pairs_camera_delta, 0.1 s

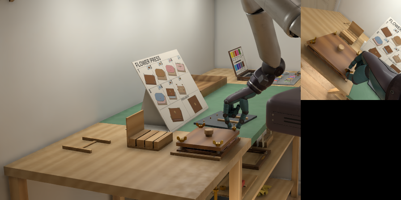R 286 84 1602, -5 99 16, -97 -9 24, 6, tips 15 32 124, 15 61 125, 7 44 74, -10 40 66, -21 39 59. Base. Camera 505, -4 -98 -22

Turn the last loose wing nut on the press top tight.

position x=-17 y=+3 z=-10 rotation rx=-2.9 ry=+0.3 rz=-3.1 grip=+2 thumb thumb_x=+0 thumb_y=-1 thumb_z=+1 index index_x=+0 index_y=+1 index_z=+0 middle middle_x=+0 middle_y=+0 middle_z=+0 ring ring_x=+0 ring_y=+0 ring_z=+0 little little_x=+0 little_y=+0 little_z=+0 | base forward=+0 left=+0 turn_left=+0.0
